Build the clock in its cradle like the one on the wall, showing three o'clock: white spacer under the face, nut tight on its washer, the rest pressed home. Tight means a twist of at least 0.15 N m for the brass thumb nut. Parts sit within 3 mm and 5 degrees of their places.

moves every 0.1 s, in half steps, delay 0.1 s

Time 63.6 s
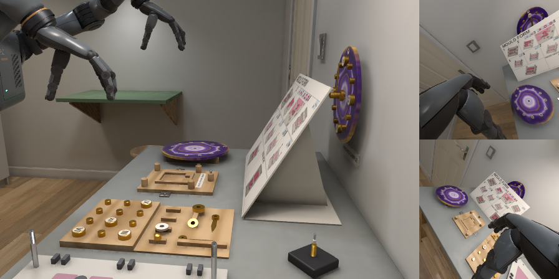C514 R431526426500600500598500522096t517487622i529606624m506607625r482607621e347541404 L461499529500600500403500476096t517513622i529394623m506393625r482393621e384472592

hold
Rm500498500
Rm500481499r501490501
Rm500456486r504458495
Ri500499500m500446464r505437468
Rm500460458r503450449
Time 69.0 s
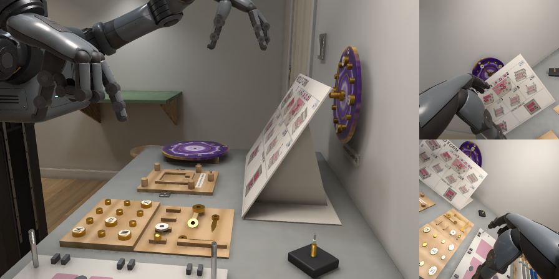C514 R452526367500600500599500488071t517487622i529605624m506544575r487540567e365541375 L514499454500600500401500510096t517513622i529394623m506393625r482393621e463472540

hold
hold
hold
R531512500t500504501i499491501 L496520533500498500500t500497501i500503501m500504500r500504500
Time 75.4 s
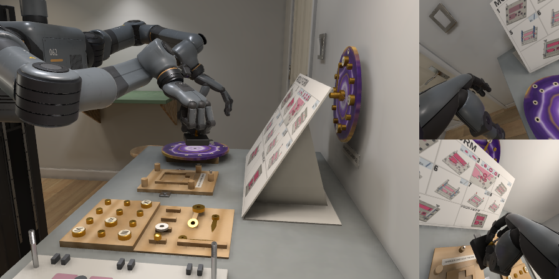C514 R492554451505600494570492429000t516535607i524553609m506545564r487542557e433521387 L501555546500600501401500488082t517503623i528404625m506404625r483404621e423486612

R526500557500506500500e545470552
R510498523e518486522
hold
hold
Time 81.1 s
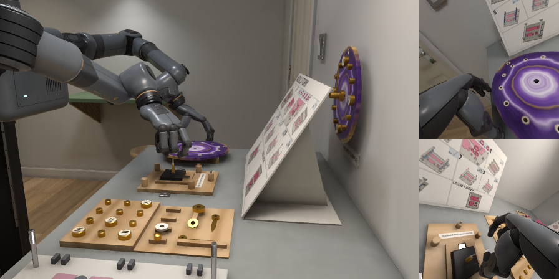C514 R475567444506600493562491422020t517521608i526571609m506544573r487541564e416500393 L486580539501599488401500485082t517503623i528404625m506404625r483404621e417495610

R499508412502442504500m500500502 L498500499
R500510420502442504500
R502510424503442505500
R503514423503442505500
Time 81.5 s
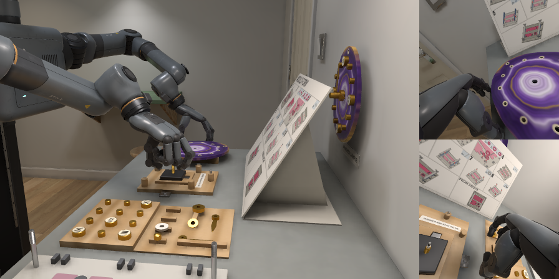C514 R475569425505600497590494456020t517521608i526571609m506544575r487541566e393496375 L486580538502599488401500485082t517503623i528404625m506404625r483404621e417495610

R503516423502442504500
R503518423502442504500
R503518423502444504500
R502518424502448504500
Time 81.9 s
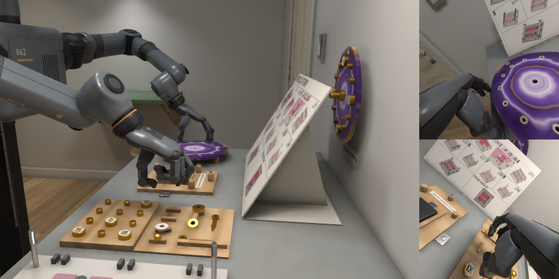C514 R476572408502600500600498499020t517521608i526571609m506544575r487541566e377492370 L486580538502599488401500485082t517503623i528404625m506404625r483404621e417495610

R504518429500454503500e499476504
R505520434499462502500
R502522440497468503500
R500528459499476502500
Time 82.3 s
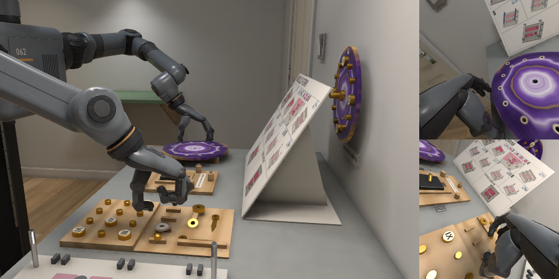C514 R476576393501600500595499530020t517521608i526571609m506544575r487541566e375487370 L486580539502599488401500485082t517503623i528404625m506404625r483404621e417495610

R501530480500486500500
R498520493
R498506499499498502500
R500500500
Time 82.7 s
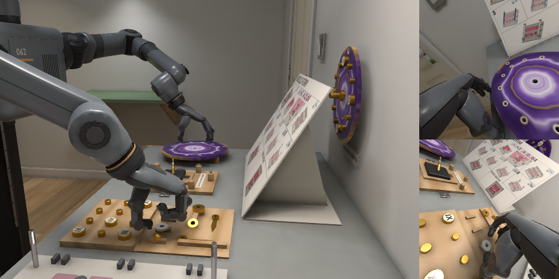C514 R476581388501600500592499539020t517521608i526571609m506544575r487541566e378489371 L486580539501599488401500485082t517503623i528404625m506404625r483404621e417495610

hold
Rt500502500i500498500
R502504501t500505500i499495500
R503506503
R503508503i499495500
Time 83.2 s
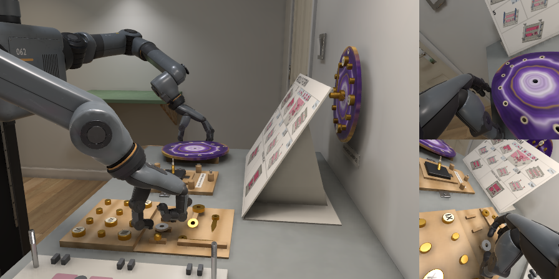C514 R477582388500600500592500539017t517523608i526569609m506544575r487541566e379489371 L486580539502599488401500485082t517503623i528404625m506404625r483404621e417495610

R502508501t500502500i499495500
R500506500i499495500
Rt500502500i499495500
Rt500503500i499495500
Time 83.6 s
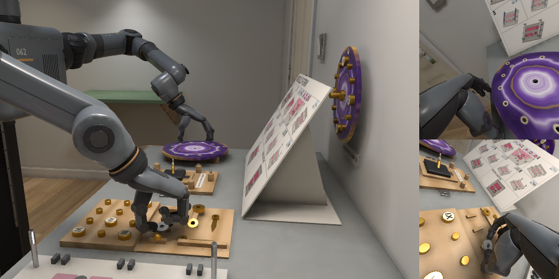C514 R477583388500600500592500539010t517527608i525562609m506544575r487541566e380490371 L486580539502599488401500485082t517503623i528404625m506404625r483404621e417495610

Rt500500499i500499499
Rt501502498i500498498m500500499r500500499
Rt501504498i500497498m500500497r500500497
hold
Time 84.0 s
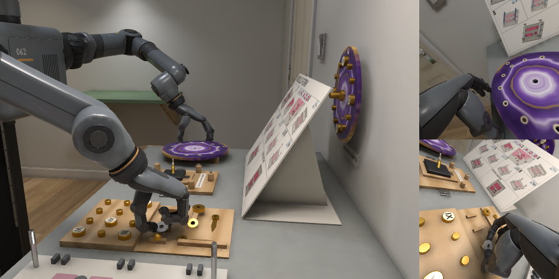C514 R477583388500600500592500539008t517527608i525560608m506544575r487541566e380490371 L486580539502599488401500485082t517503623i528404625m506404625r483404621e417495610

R500498500t501505498i500496499m500500497r500500497
R500490500i500495499m500500497r500500497
R500482500m500500497r500500497
R500474500m500500497r500500497
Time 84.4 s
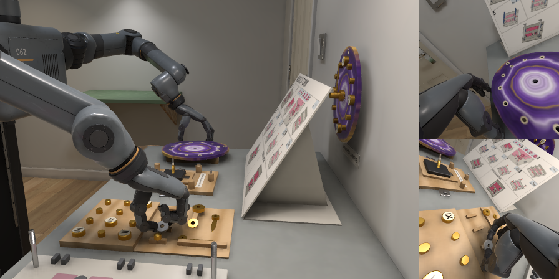C514 R477582388500600500592500539007t517528608i525560609m506544571r487541562e379489371 L486580539502599488401500485082t517503623i528404625m506404625r483404621e417495610

R499466504
R500462523m500500497r500501497
R499464548
R498468576m500500497r500501498
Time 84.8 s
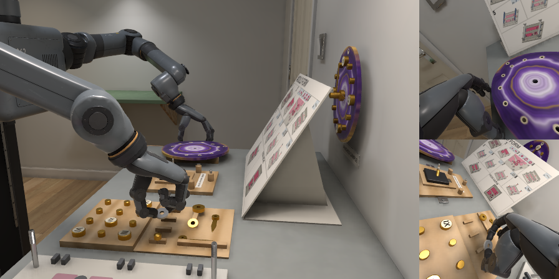C514 R477576390500600500592500539007t517528608i525560609m506544567r487541559e377487371 L486580539502599488401500485082t517503623i528404625m506404625r483404621e417495610

R497472593
R498478601e516492505
R498480604m500501498r500501499e526494509
R498484604e529500508
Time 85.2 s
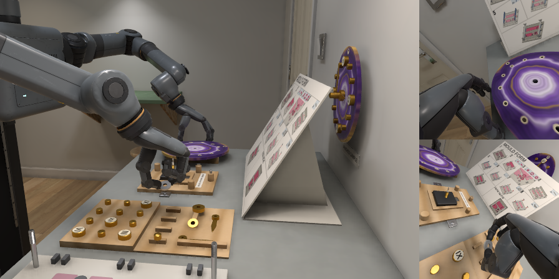C514 R477569409500600500592500539007t517528608i525560609m506544565r487542557e378485371 L486580539502599488401500485082t517503623i528404625m506404625r483404621e417495610

R496486603e534504509
R496488603
R498492604
R497498598501500498500
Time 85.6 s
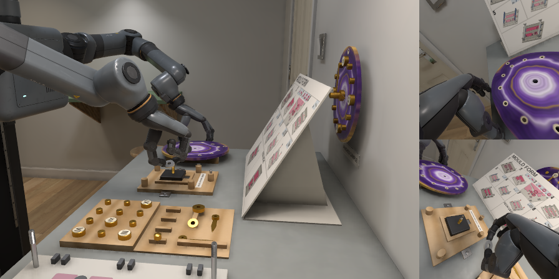C514 R476566432500600500592500539008t517528608i525560609m506545563r486543556e386486374 L486580539502599488401500485082t517503623i528404625m506404625r483404621e417495610

R499500590
R498510566
R498520537
R499516514e515506510
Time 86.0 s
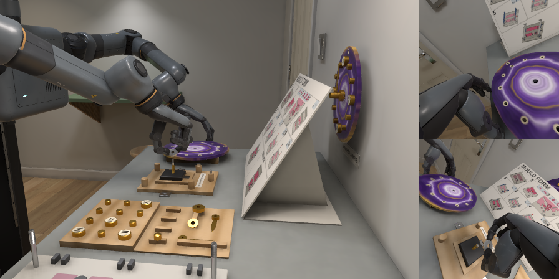C514 R476567452500600500592500539008t517528608i525560609m506545563r486543556e397490378 L486580539502599488401500485082t517503623i528404625m506404625r483404621e417495610

hold
hold
hold
R499506502
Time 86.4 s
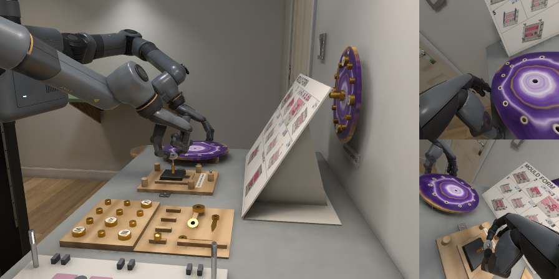C514 R476569453500600500592500539008t517528608i525560609m506545563r486543556e398491379 L486580539502599488401500485082t517503623i528404625m506404625r483404621e417495610

R499514502
R499518502
R500520500
R498520499
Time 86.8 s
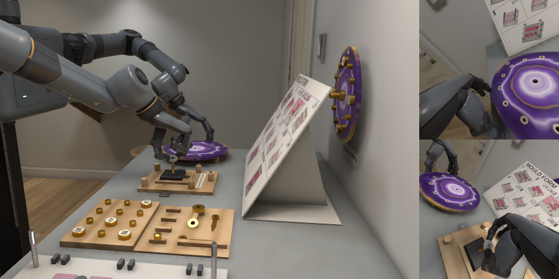C514 R476571454500600500592500539008t517528608i525560609m506545563r486543556e399492379 L486580539502599488401500485082t517503623i528404625m506404625r483404621e417495610

R500520500
R500522500
R500520500
R500520500
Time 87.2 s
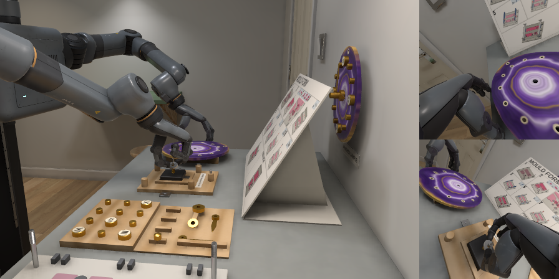C514 R476576454500600500592500539008t517528608i525560609m506545563r486543556e400495379 L486580539502599488401500485082t517503623i528404625m506404625r483404621e417495610

R500520500
hold
hold
hold
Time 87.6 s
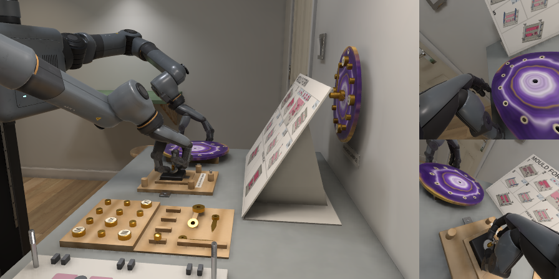C514 R476579454500600500592500539008t517528608i525560609m506545563r486543556e401497379 L486580539502599488401500485082t517503623i528404625m506404625r483404621e417495610

Rt500502499i500498499
Rt500499500i500499500
Ri500501500
Rt500498500i500502500
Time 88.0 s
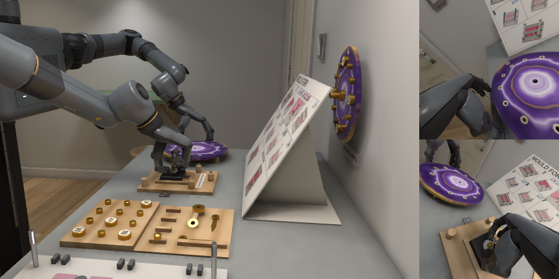C514 R476579454500600500592500539009t517527608i525560609m506545563r486543556e401497379 L486580539502599488401500485082t517503623i528404625m506404625r483404621e417495610

Rt500498500i500503500
Rt500497500i500503500
Rt500492501i501509500m500499505r500498504
Rt500488501i501514500m500500506r500499505
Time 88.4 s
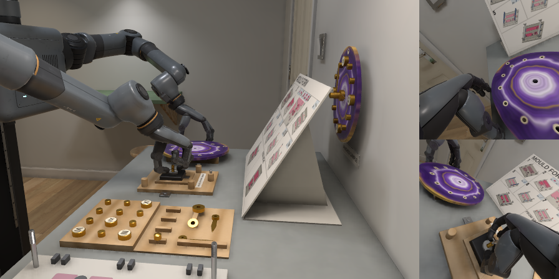C514 R476579454500600500592500539013t517524608i525564609m506545563r486543556e401498379 L486580539502599488401500485082t517503623i528404625m506404625r483404621e417495610

Rt500485508i501517506m500500506r500500506
Rt500486513i501517513m500500506r500499506
Rt500481513i501514513m500500505
R495512496499502502500t501477508i501512508m500499504r500499503
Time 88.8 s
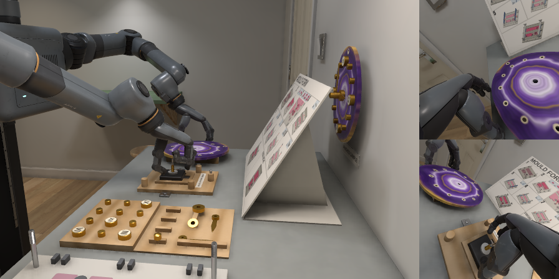C514 R477577454501600500592499539034t517515618i527586620m506544572r487541564e401497379 L485579539502599488401500485082t517503623i528404625m506404625r483404621e417495610

Rt502476503
Rt502483499r500500501
Rt500499499
Rt499505500
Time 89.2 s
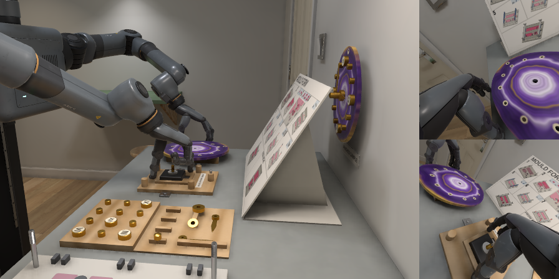C514 R476578454500600500592499539061t518491623i528594625m506543574r487540566e401497379 L485580538502599488401500485082t517503623i528404625m506404625r483404621e417496610

Rt499506500i500501500
R501506498t499503500
R500500497
R500488497
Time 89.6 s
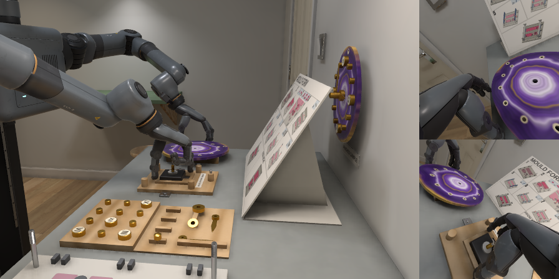C514 R476578454501600500592499539056t517497623i528595625m506543574r487540566e400497379 L485580539502599488401500485082t517503623i528404625m506404625r483404621e417495610

R501466498
R500442500
R502438504500502500500i500499500e493458502
R506448512502506501500
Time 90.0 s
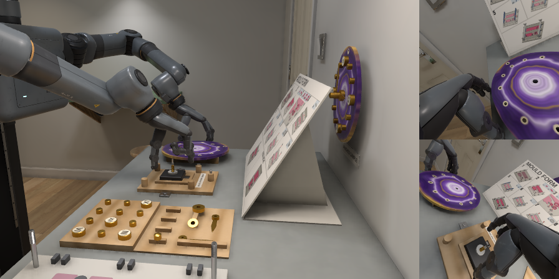C514 R476570454500600500592500539056t517497623i528596625m506543574r487540566e399493379 L486580539501599488401500485082t517503623i528404625m506404625r483404621e417495610

R514464527503512503500
R522478549504518501500
R529492562506524502500
R533508568509528502500
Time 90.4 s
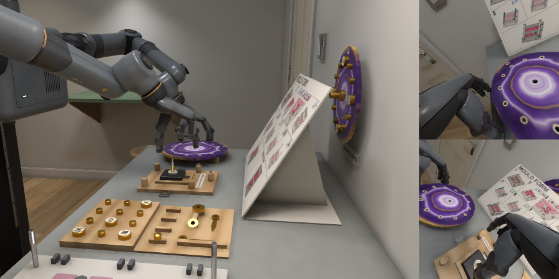C514 R480563462499600503596500528055t517497623i528595625m506543574r487540566e403489382 L486580538502599488401500485082t517503623i528404625m506404625r483404621e417495610

R531524566507530501500e562532553
R529538562507528501500e557534554
R524546550508524499500
R517550537507520498500
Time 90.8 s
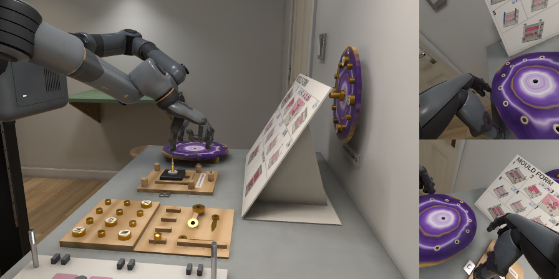C514 R487569476499600509600501507055t517497623i528595625m506543574r487540566e416496393 L486580539502599488401500485082t517503623i528404625m506404625r483404621e417495610

R511544522504514498500
R502536510
R499528502501502498500
R500522500
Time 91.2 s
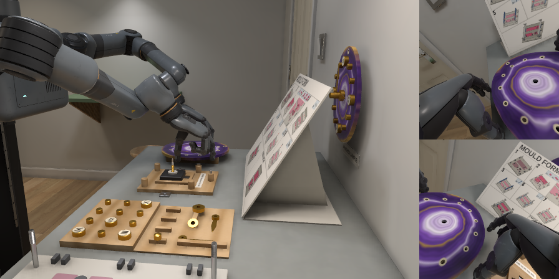C514 R488578480500599512600500499055t517497623i528595625m506543574r487540566e421504399 L486580539502599488401500485082t517503623i528404625m506404625r483404621e417495610

R500516500
hold
hold
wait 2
R498500509500502503500 L499500489500498497500
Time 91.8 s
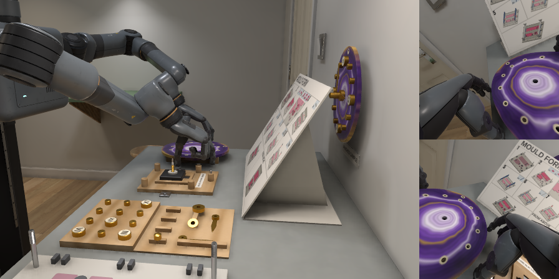C514 R489581480501599512600500498055t517497623i528595625m506543574r487540566e421506399 L486580539502599488401500485082t517503623i528404625m506404625r483404621e417495610

R496498520502504504500e512498517 L499498479501496496500
R498498522e510498516 L501498480
R499498514e507498511 L500500484
R497498510e503500505 L499500489
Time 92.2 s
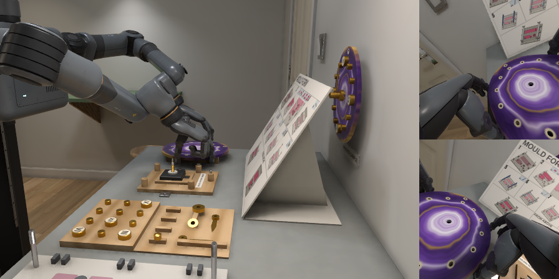C514 R488581483499599513600502496055t517497623i528595625m506543574r487540566e422506401 L486579536504599489401502483082t517503623i528404625m506404625r483404621e419496608

Re503502505 L499498492
R498494509 L499494492
R498486509 L501486493
R497476507t502501501 L499476492t503499501
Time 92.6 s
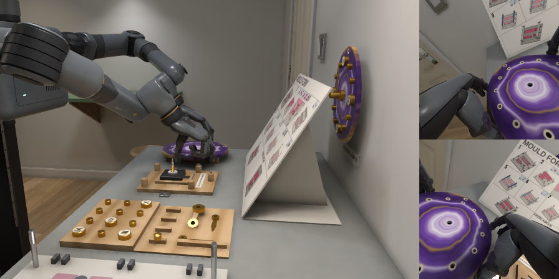C514 R488580484499599513600502495056t515497623i528595625m506543574r487540566e423506402 L486579535504599489402502482083t515503623i528404625m506404625r483404621e420496608

R495466506i500500501 L498466490
R492460501501500498500t503501501 L499460486
R491458492e491470485 L498456477500506500500i500501499
R486460479502502501500t502502500i500496500 L499458463499508502500t502497501i500501500m500501500
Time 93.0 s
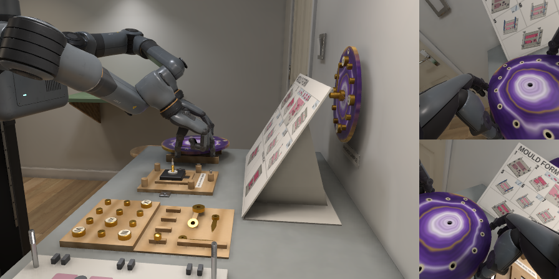C514 R488574483500599513600501494056t515498624i528596625m506543574r487540566e422503400 L486573535504599489402502482083t515503624i528404625m506404625r483404621e418494608

R482462465502506501500t501506501i499492501m500500498r500500498 L498460449497510500500t502493501i500504501m500502500
R477470453500508500500t501507501i499491501m500500497r500500497 L496470438498512499500t502489501i500506501m500503500
R471478443500508500500m500500497 L495478427498514499500
R469486436502510501500m500500497r500500497 L494484418498516499500t503493501
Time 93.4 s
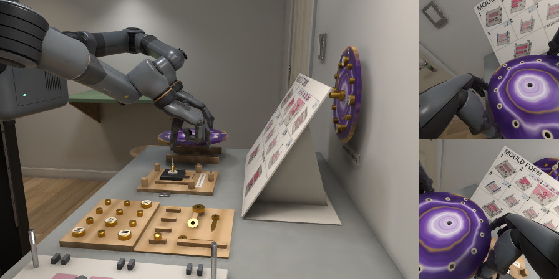C514 R485567474500599513599501489052t515499624i528593626m506544573r487540565e417498393 L485566526503599489401501488079t514500624i528404625m506406625r483404621e422494606

R469490431503512500500m500500497r500500497e448484453 L495488414500516500500t504496501i500505501m500499500
R467496427501512498500m500500497r500500497 L494494410500516500500t504498501i500504501e554514449
R467498427500510500500m500500497r500500497 L493496407498516499500t504498500i500503500
R466500428502512501500m500500497 L493496407498518499500t504499500i500502500m500499500
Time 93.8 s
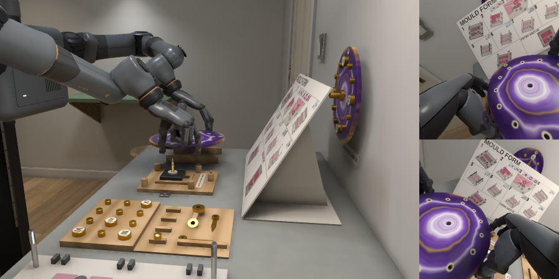C514 R478565458502599513598501478051t515501624i528592626m506544569r487540561e405495383 L485565509501599489400501498079t513500624i528404625m506406625r483404621e432497597

R467498432502512501500m500500497r500501497 L492498411497516500500
R469500436500510500500m500500497 L493500417497516500500m500499500
R473502442500508500500m500501498 L493502422498514499500t504499501
R477504453500508500500r500501499 L494502431500512500500
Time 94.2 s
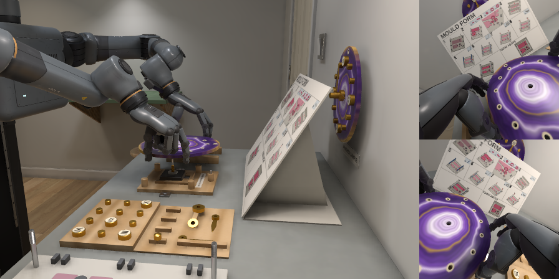C514 R472566441503599513595501468050t515501624i528592626m506544565r487541557e392494375 L484565492500599488400501509080t513501623i528404624m506405625r483404621e441501586

R482502462500506500500m500501499 L495500442499510502500
R486502476501502498500r500501499 L496500458497508500500t504499500i500501500
R490502490501500498500e486490499 L496502471498506499500t504498500
R493500499e496492502
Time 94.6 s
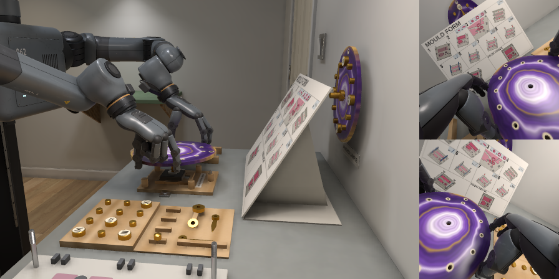C514 R468567431504599513592501462051t515501624i528592626m506545564r486542556e383493371 L483566480499599489401501516081t513502623i528405625m506405625r483404621e446503578

R498496506
L496496492
Lt504499501
R501498508 Lm500499500
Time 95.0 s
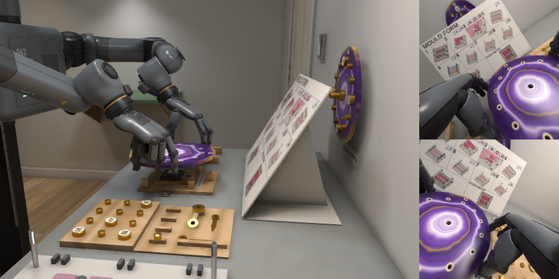C514 R467567430504599512592501461051t515501624i528592626m506545563r486543556e382491371 L483566479500599489401502517081t513502623i528405624m506405625r483404621e446503576

R504504508500494503500 L495504493497498503500
R508510506499490504500 L494514495496494505500
R506514508 L494518495
R501516508 L497516495
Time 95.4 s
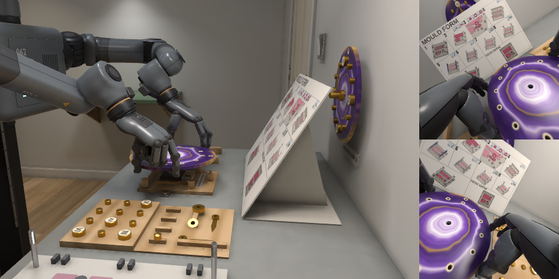C514 R468569429501599512593503463050t515501624i528592626m506545563r486543556e383492371 L483569479498599488401500514082t513503623i528405624m506404625r483404621e447504576

R498516509 L496516492
R498516509 L495518493
R500518510 L497518495
R500518510 L498518493
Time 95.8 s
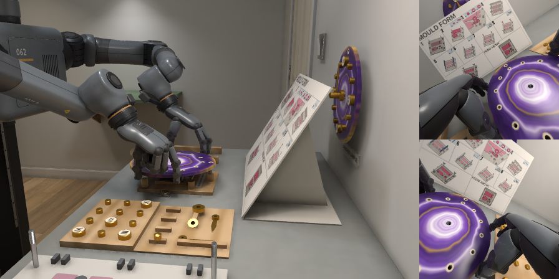C514 R468573429501599512593503464050t515501624i528592626m506545563r486543556e384494372 L483573479498599488401500514082t513503623i528405624m506404625r483404621e447506576

R501516508 L498516493
R499514507 L496512492
R498512509 L495510493
R500512510 L497510495
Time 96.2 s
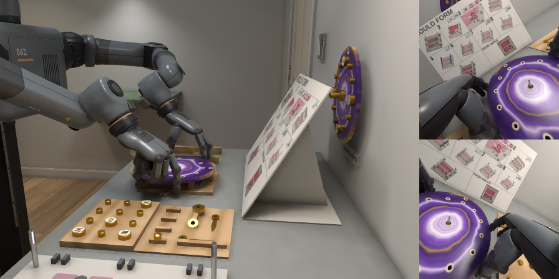C514 R468577429501599512593503464050t515501624i528591626m506545563r486543556e385496372 L483577479498599488401500514082t513503623i528405624m506404625r483404621e447508575

L498506493
hold
hold
R497502500 L499502502
R494500492 L502500510
